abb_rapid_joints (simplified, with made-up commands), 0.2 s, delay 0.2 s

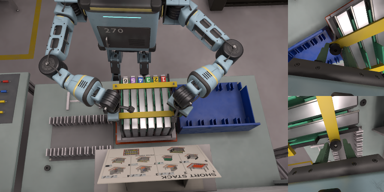R joints 90 12 -81 79 80 -95 -29, 489 -28 1025, 0 0 -100, 100 9 0, 39. L joints 90 50 -82 100 84 -92 14, 464 275 1026, 1 0 -100, -59 -81 -1, 39. Torso joints 514. Base. Camera 816 112 2119, -37 0 -93, -3 100 1
T_ROB_R: MoveAbsJ [90.0,12.5,-81.4,79.2,80.5,-95.2,-29.3], v10, fine, tool0;
T_ROB_R: g_MoveTo 39.1;
T_ROB_L: MoveAbsJ [90.0,50.2,-82.2,100.4,84.5,-92.2,13.7], v10, fine, tool0;
T_ROB_L: g_MoveTo 38.8;
Set_torso [513.7];
Set_base [0.0,0.0,0.0];

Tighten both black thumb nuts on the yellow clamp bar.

T_ROB_R: MoveAbsJ [91.2,12.6,-83.4,79.2,82.1,-93.6,-79.8], v40, fine, tool0;
T_ROB_L: MoveAbsJ [89.2,50.3,-81.3,100.5,84.2,-92.3,60.2], v20, fine, tool0;
Set_base [-0.1,0.0,0.0];
